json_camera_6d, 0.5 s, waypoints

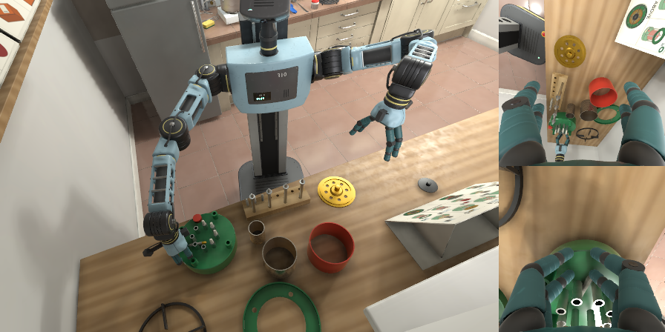R -229 295 885, 9 62 78, -53 -64 56, 22, tips 18 -19 131, 19 19 131, -19 19 131, -19 -19 131. L 378 -74 787, -8 70 71, 53 63 -57, 112, tips 19 66 131, 19 -66 131, -19 -66 131, -19 66 131. Base. Camera 1650, -9 -62 -78
{"right": {"position": [-0.229, 0.295, 0.885], "rotation": [-0.845, 0.460, -0.271, -0.527, -0.635, 0.564], "gripper": 0.022, "thumb": [0.018, -0.019, 0.131], "index": [0.019, 0.019, 0.131], "middle": [-0.019, 0.019, 0.131], "ring": [-0.019, -0.019, 0.131]}, "left": {"position": [0.378, -0.074, 0.787], "rotation": [0.845, -0.329, 0.422, 0.529, 0.632, -0.566], "gripper": 0.112, "thumb": [0.019, 0.066, 0.131], "index": [0.019, -0.066, 0.131], "middle": [-0.019, -0.066, 0.131], "ring": [-0.019, 0.066, 0.131]}, "base": [0.000, 0.000, 0.000]}

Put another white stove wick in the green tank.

{"right": {"position": [-0.232, 0.286, 0.893], "rotation": [-0.889, 0.376, -0.263, -0.456, -0.668, 0.588], "gripper": 0.022, "thumb": [0.018, -0.019, 0.131], "index": [0.019, 0.018, 0.131], "middle": [-0.019, 0.018, 0.131], "ring": [-0.019, -0.019, 0.131]}, "left": {"position": [0.378, -0.074, 0.787], "rotation": [0.845, -0.328, 0.423, 0.529, 0.633, -0.566], "gripper": 0.112, "thumb": [0.019, 0.066, 0.131], "index": [0.019, -0.066, 0.131], "middle": [-0.019, -0.066, 0.131], "ring": [-0.019, 0.066, 0.131]}, "base": [0.000, 0.000, 0.000]}
